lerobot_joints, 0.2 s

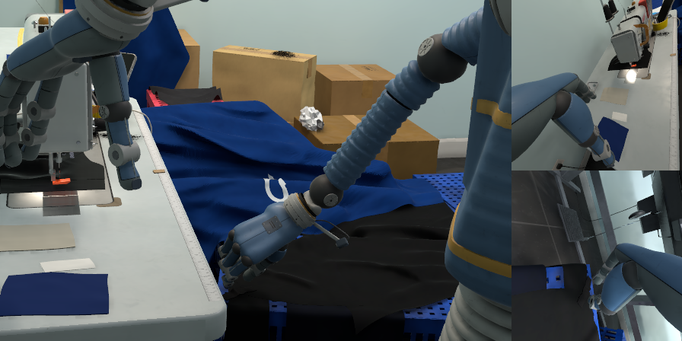R joints 59 19 47 42 -92 18 -32, 785 -253 369, 54 -18 -82, 34 94 2, 20, tips 26 43 198, 28 107 200, 11 70 119, -19 65 106. L joints 163 27 -35 121 -98 15 57, 526 596 945, 0 0 -100, -100 0 0, 154, tips 26 17 196, 37 -167 198, 7 -168 200, -22 -169 194. Torso joints 204. Camera -218 1387 1297, 48 -82 -32, -85 -52 4
{"right_j1.pos": 58.8, "right_j2.pos": 19.2, "right_j3.pos": 47.0, "right_j4.pos": 42.5, "right_j5.pos": -92.2, "right_j6.pos": 18.0, "right_j7.pos": -32.3, "right_grip.pos": 13, "right_thumb_x.pos": 26.0, "right_thumb_y.pos": 42.9, "right_thumb_z.pos": 197.6, "right_index_x.pos": 28.5, "right_index_y.pos": 106.8, "right_index_z.pos": 200.2, "right_middle_x.pos": 10.8, "right_middle_y.pos": 70.4, "right_middle_z.pos": 119.5, "right_ring_x.pos": -18.6, "right_ring_y.pos": 65.0, "right_ring_z.pos": 106.2, "left_j1.pos": 163.1, "left_j2.pos": 26.8, "left_j3.pos": -35.4, "left_j4.pos": 120.5, "left_j5.pos": -97.8, "left_j6.pos": 14.9, "left_j7.pos": 56.9, "left_grip.pos": 100, "left_thumb_x.pos": 26.5, "left_thumb_y.pos": 17.3, "left_thumb_z.pos": 196.4, "left_index_x.pos": 37.1, "left_index_y.pos": -167.1, "left_index_z.pos": 198.5, "left_middle_x.pos": 7.0, "left_middle_y.pos": -167.7, "left_middle_z.pos": 199.6, "left_ring_x.pos": -22.1, "left_ring_y.pos": -168.5, "left_ring_z.pos": 193.7, "t1.pos": 203.8}

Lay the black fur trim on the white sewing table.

{"right_j1.pos": 58.4, "right_j2.pos": 18.8, "right_j3.pos": 46.9, "right_j4.pos": 41.6, "right_j5.pos": -92.6, "right_j6.pos": 18.6, "right_j7.pos": -32.0, "right_grip.pos": 13, "right_thumb_x.pos": 25.9, "right_thumb_y.pos": 43.6, "right_thumb_z.pos": 198.4, "right_index_x.pos": 28.3, "right_index_y.pos": 107.2, "right_index_z.pos": 200.2, "right_middle_x.pos": 10.7, "right_middle_y.pos": 70.3, "right_middle_z.pos": 119.5, "right_ring_x.pos": -18.6, "right_ring_y.pos": 65.0, "right_ring_z.pos": 106.3, "left_j1.pos": 163.1, "left_j2.pos": 26.8, "left_j3.pos": -35.5, "left_j4.pos": 120.6, "left_j5.pos": -97.8, "left_j6.pos": 14.9, "left_j7.pos": 56.9, "left_grip.pos": 100, "left_thumb_x.pos": 26.4, "left_thumb_y.pos": 17.3, "left_thumb_z.pos": 196.4, "left_index_x.pos": 37.1, "left_index_y.pos": -167.1, "left_index_z.pos": 198.5, "left_middle_x.pos": 7.0, "left_middle_y.pos": -167.7, "left_middle_z.pos": 199.6, "left_ring_x.pos": -22.1, "left_ring_y.pos": -168.5, "left_ring_z.pos": 193.7, "t1.pos": 203.8}
